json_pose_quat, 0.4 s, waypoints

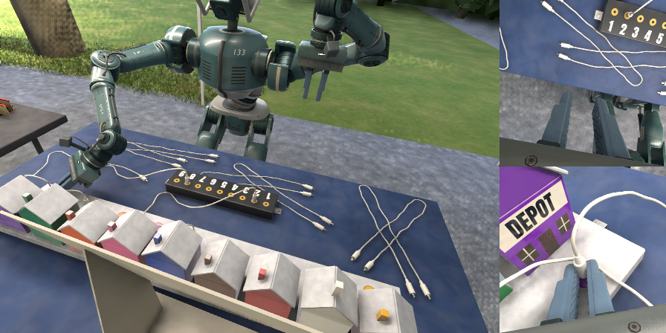R 687 -289 42, 63 -54 -55, -64 -77 2, 11. L 385 352 338, 0 0 -100, 0 -100 0, 23. Base. Camera 1063 365 597, -77 -19 -62, -29 96 7
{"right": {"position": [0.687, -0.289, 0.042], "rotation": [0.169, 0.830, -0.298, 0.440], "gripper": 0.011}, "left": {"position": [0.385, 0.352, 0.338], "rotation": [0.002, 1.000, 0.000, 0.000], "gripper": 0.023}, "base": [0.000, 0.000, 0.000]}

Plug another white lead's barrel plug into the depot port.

{"right": {"position": [0.684, -0.289, 0.027], "rotation": [0.168, 0.836, -0.299, 0.429], "gripper": 0.000}, "left": {"position": [0.386, 0.351, 0.338], "rotation": [0.000, 1.000, 0.000, 0.000]}, "base": [0.000, -0.001, 0.000]}
